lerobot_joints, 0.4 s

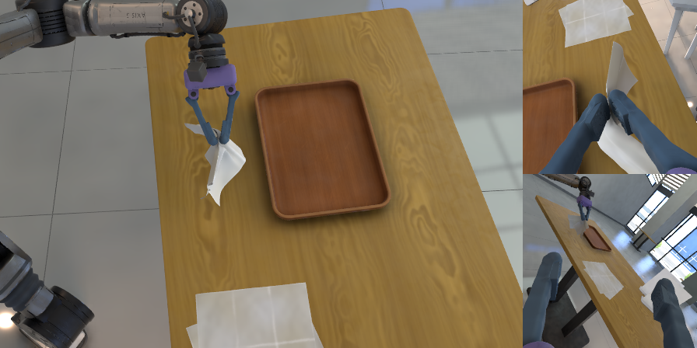R joints 24 31 -6 112 -67 75 -72, 440 -141 1023, 4 100 -7, 92 -1 40, 100. L joints -32 51 51 103 -76 82 -61, 356 527 873, 54 -55 -64, -71 -70 0, 2. Torso joints 162. Camera 787 62 1769, -31 42 -85, 81 59 0
{"right_j1.pos": 24.3, "right_j2.pos": 31.0, "right_j3.pos": -6.0, "right_j4.pos": 112.0, "right_j5.pos": -67.1, "right_j6.pos": 74.9, "right_j7.pos": -71.8, "right_grip.pos": 100, "left_j1.pos": -32.1, "left_j2.pos": 50.5, "left_j3.pos": 50.8, "left_j4.pos": 102.7, "left_j5.pos": -76.0, "left_j6.pos": 82.1, "left_j7.pos": -60.9, "left_grip.pos": 2, "t1.pos": 162.2}

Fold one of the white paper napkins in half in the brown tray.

{"right_j1.pos": 24.3, "right_j2.pos": 31.0, "right_j3.pos": -6.0, "right_j4.pos": 112.0, "right_j5.pos": -67.1, "right_j6.pos": 74.9, "right_j7.pos": -71.8, "right_grip.pos": 100, "left_j1.pos": -32.0, "left_j2.pos": 50.8, "left_j3.pos": 51.0, "left_j4.pos": 102.6, "left_j5.pos": -76.0, "left_j6.pos": 82.2, "left_j7.pos": -60.8, "left_grip.pos": 5, "t1.pos": 162.2}
